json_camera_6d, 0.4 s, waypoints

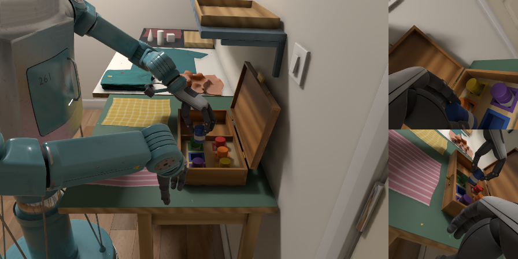R -54 150 739, -5 86 50, 32 -46 83, 39, tips 15 20 124, 21 74 125, 4 75 125. L 14 2 939, 12 89 44, -91 -8 41, 26, tips 15 -27 124, 21 -67 125, 4 -69 125. Base. Camera 583, 5 -86 -50
{"right": {"position": [-0.054, 0.150, 0.739], "rotation": [-0.947, -0.198, 0.253, 0.318, -0.464, 0.827], "gripper": 0.039, "thumb": [0.015, 0.020, 0.124], "index": [0.021, 0.074, 0.125], "middle": [0.004, 0.075, 0.125]}, "left": {"position": [0.014, 0.002, 0.939], "rotation": [-0.401, 0.443, -0.801, -0.909, -0.083, 0.409], "gripper": 0.026, "thumb": [0.015, -0.027, 0.124], "index": [0.021, -0.067, 0.125], "middle": [0.004, -0.069, 0.125]}, "base": [0.000, 0.000, 0.000]}

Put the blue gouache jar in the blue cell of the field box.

{"right": {"position": [-0.055, 0.150, 0.740], "rotation": [-0.947, -0.198, 0.252, 0.318, -0.465, 0.827], "gripper": 0.038, "thumb": [0.015, 0.020, 0.124], "index": [0.022, 0.073, 0.125], "middle": [0.004, 0.074, 0.125]}, "left": {"position": [0.008, 0.042, 0.935], "rotation": [-0.413, 0.437, -0.799, -0.904, -0.089, 0.419], "gripper": 0.011, "thumb": [0.015, -0.044, 0.119], "index": [0.021, -0.058, 0.122], "middle": [0.004, -0.061, 0.123]}, "base": [-0.001, 0.000, 0.000]}
